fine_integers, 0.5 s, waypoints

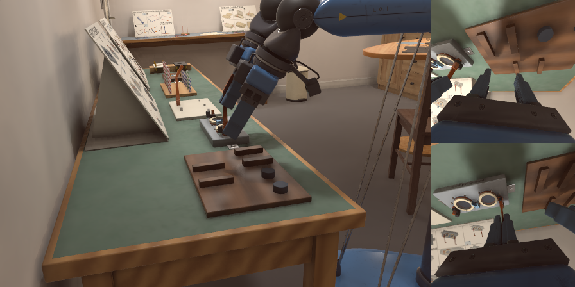R 518 -61 98, 51 -1 -86, 1 100 0, 7. L 539 71 84, 45 -21 -86, 43 90 0, 52. Base. Camera 723 731 302, -20 -92 -35, -97 23 -4
51821,-6115,9841,176,26019,-22,695,53948,7100,8394,5789,25590,-1508,5158,0,0,0

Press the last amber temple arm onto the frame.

51868,-6192,9804,171,26072,-40,2490,54036,7112,8339,5791,25604,-1510,5158,11,-12,-4
